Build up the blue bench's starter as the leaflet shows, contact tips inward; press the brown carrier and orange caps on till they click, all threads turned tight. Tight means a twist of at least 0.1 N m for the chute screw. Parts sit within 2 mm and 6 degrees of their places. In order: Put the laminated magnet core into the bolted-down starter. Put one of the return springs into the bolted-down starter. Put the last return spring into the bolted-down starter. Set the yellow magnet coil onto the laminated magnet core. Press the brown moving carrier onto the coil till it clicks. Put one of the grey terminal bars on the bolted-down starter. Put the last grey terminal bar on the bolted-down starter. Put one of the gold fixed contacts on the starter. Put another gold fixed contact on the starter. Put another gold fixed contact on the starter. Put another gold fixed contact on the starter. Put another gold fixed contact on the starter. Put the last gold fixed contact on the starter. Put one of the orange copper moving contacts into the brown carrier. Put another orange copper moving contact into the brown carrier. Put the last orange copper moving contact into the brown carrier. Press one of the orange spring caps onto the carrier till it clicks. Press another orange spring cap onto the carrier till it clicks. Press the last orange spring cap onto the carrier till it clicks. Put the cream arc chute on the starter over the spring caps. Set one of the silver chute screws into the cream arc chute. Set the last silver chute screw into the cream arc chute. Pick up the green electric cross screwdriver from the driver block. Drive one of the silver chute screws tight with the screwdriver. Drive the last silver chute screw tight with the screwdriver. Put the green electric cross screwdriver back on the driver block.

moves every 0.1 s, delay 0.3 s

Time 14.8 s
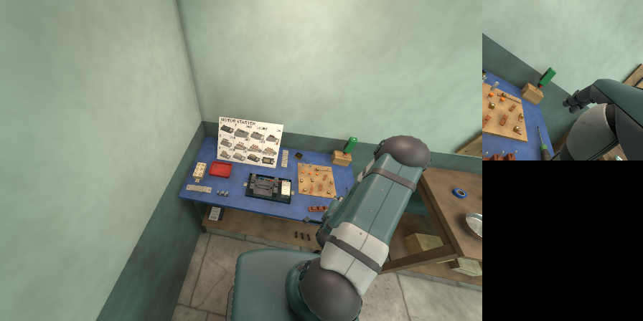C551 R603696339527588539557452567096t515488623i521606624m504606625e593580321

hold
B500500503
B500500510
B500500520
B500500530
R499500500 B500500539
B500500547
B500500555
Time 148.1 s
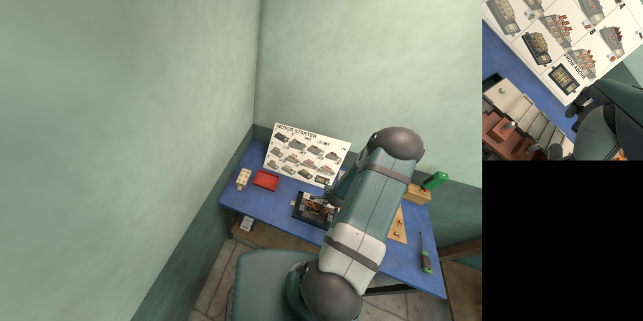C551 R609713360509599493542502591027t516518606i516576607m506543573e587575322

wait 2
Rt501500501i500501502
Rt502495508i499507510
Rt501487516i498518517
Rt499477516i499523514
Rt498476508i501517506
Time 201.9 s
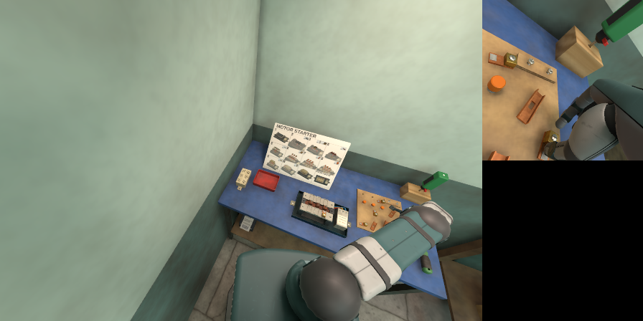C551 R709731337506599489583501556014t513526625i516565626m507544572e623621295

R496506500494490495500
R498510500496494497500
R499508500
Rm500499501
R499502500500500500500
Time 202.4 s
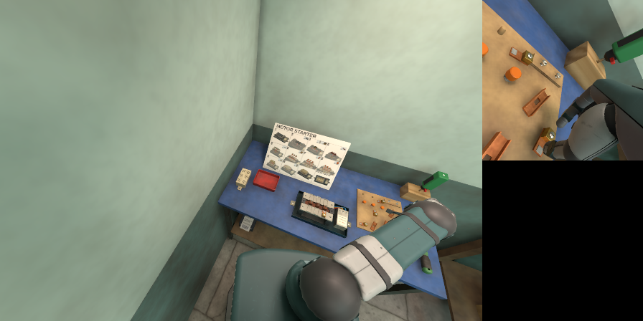C551 R707729336519596481570501571014t515527625i515566626m507544574e622616296

hold
Rt501506500i501494500
hold
Rt501507500i501493500
Rt501507499i501493499
R500502500t501507499i500499499
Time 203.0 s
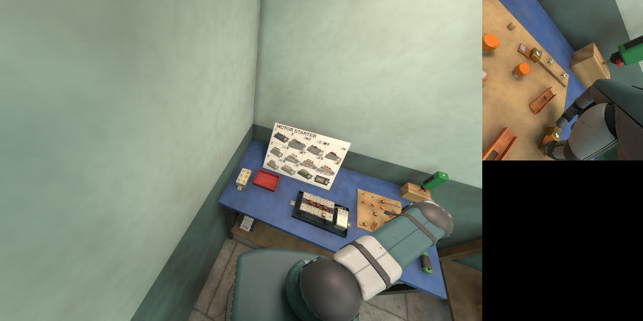C551 R707731337520596479568501573012t514527625i515565626m507543575e622618296

Rt501505499
Rt501504499i500495499m500500499
Rm500500497
hold
Rm500500497
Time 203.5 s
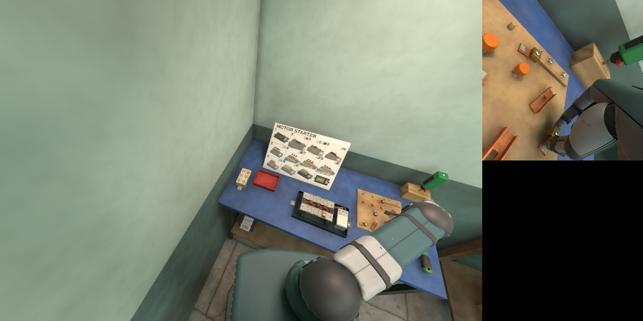C551 R707731336520596479568501573004t514534625i516561626m507543575e623618296

hold
hold
R501501499503505503500
R501501499506511506500
R501501499508514507500
R501501499508514507500
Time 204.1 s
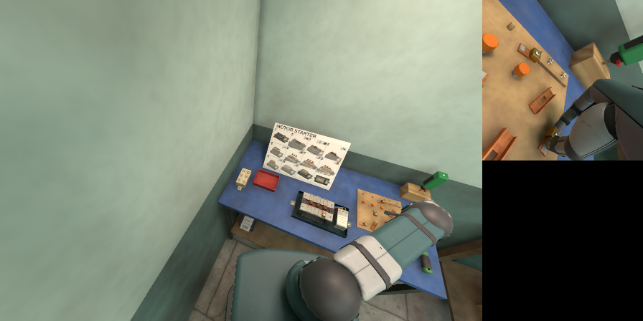C551 R707731337520596480569501572004t514533625i515560626m507543571e622618296

R501501499505510504500
R500501499502504501500
hold
R500501500
hold
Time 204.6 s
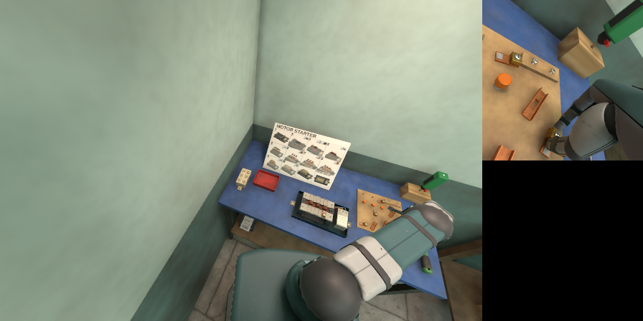C551 R708731336507599489582501557003t514533625i516559626m507543571e623619295

Rt502503499i501497499
Rt500501500i500499500
Rt500499500i500501500
Rt500497500i499503500
Rt500495500i499505500
Rt500493500i499506499m500500502
Rt501493500i500504499
R500501500500500500500t502494500m500500502
Ri500500501m499500502
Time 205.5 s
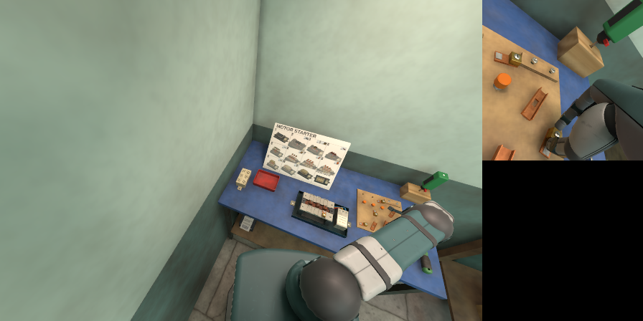C551 R708731336507599489582501557006t514532624i515562626m507543571e623619295

Ri500499501
R499500500t502498501i500499500
hold
Rt502499501
hold
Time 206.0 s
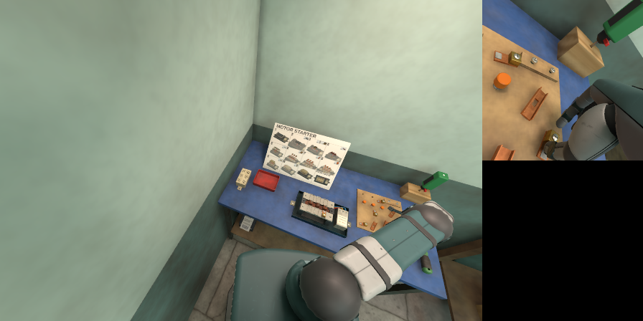C551 R708731336507599489582501557013t515527624i515566626m506543574e623619295

Rt501500501
R500499501
R499499500499498499500
R497500500497495498500t501500500
R496500500496493497500
R496500500496492496500
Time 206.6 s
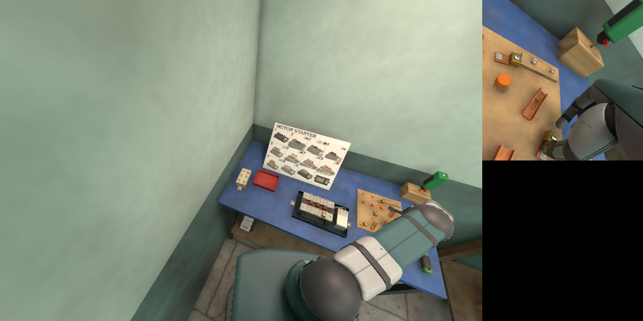C551 R707730336507599489582501557012t516527625i515565625m506543574e623619295

R497501500497494497500t500500499
R499502500t499502499
hold
hold
Rt499504500i500495500
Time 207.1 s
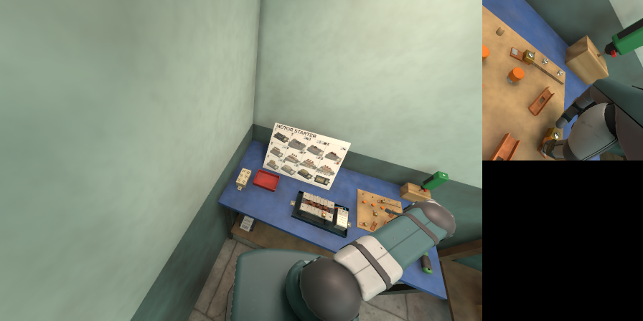C551 R706731336514598483575501566012t516528624i515565625m506543574e623617296

hold
Rt500504500i500495500
Rt500504500i500495500
Rt501504500i501495500
Rt500502500i500499500
Rt501502499i501496498m500500499
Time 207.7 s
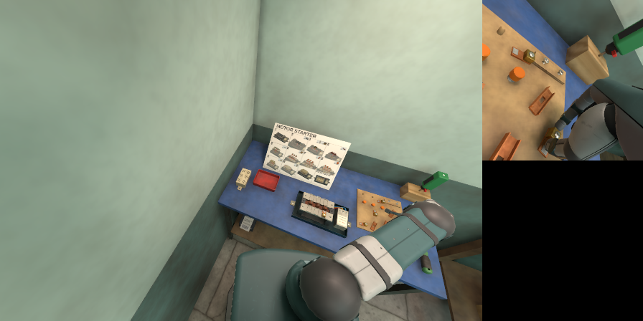C551 R706731336514598483575501566006t515531624i516560626m506543574e623617296

Rm500500498
Rm500500497
Ri500497500
hold
hold
hold
